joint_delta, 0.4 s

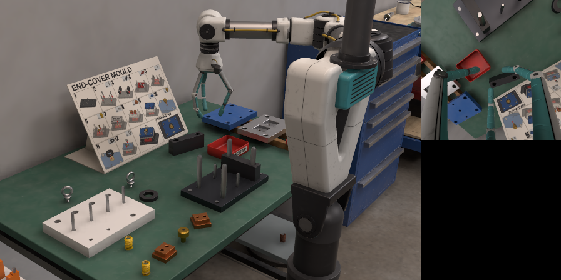R joints 80 56 -83 89 84 -90 9, 611 -398 1015, -2 0 -100, 91 41 -2, 62, tips 0 -38 199, 32 18 200, -32 19 200. Torso joints 470. Base. Camera -454 1026 1735, 54 -73 -42, -80 -60 3

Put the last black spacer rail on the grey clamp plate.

R498354514256478510741500t500500500i500500500m500500500 B500500500
